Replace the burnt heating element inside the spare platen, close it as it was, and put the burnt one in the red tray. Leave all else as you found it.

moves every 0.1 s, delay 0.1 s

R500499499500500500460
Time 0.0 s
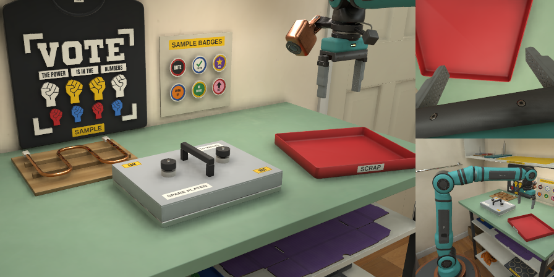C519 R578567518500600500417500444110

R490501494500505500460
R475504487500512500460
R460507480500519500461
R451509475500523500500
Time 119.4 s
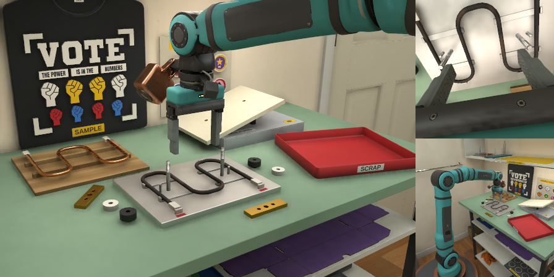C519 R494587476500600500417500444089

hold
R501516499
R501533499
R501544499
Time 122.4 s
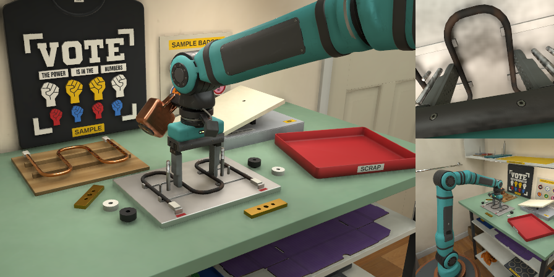C519 R494604476500600500417500444079

R503443500
R513443506500501500500
R526448513500502500500
R542463522500504500500
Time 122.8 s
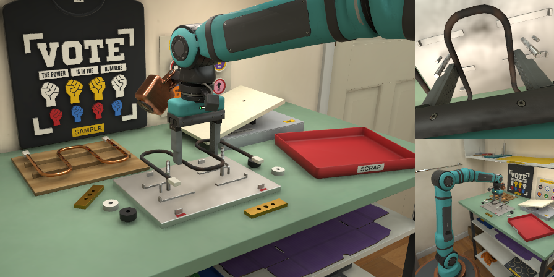C519 R495588476500600500417500444079

R554478529500505500500
R562492534500506500500
R566499536500506500500
R567502536501507500500
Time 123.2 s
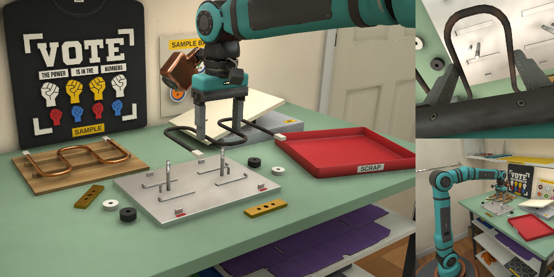C519 R511582485500600499414499448079

R568502536501507500500
R567502536501507499500
R567502536501507499500
R567503536500507499500
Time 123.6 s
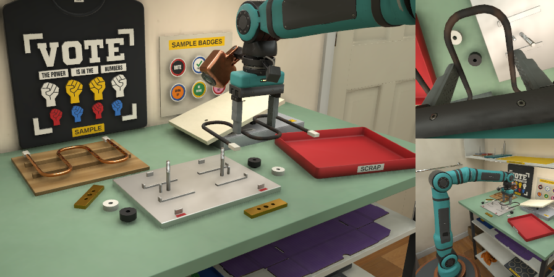C519 R531582496499600500411499455079

R567503536500507499500
R567503536500507500500
R567502536501506499500
R567502536501506499500
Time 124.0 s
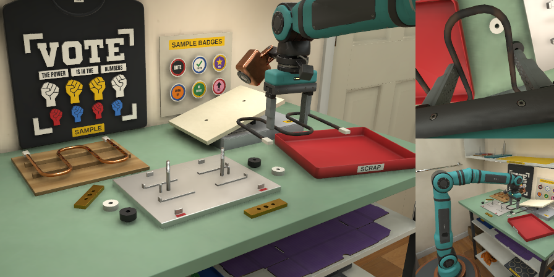C519 R551584507499600499408499462079

R567503536501506499500
R567503536500507499500
R566503535500507500500
R558504531500506500500
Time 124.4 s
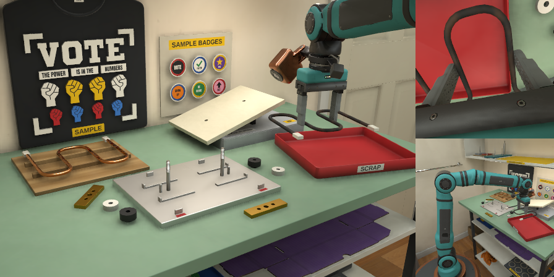C519 R571585519499600500405499468079

R548505526501505499500
R531504517501503499500
R517502509
hold
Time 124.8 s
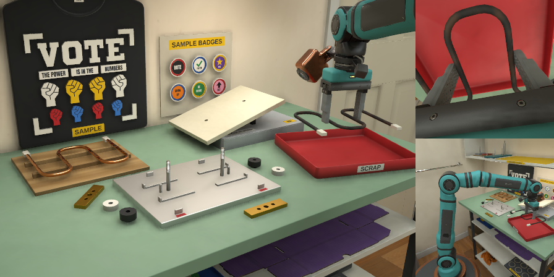C519 R585587527500600500404500473079

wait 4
R500498498
hold
R499497497
hold
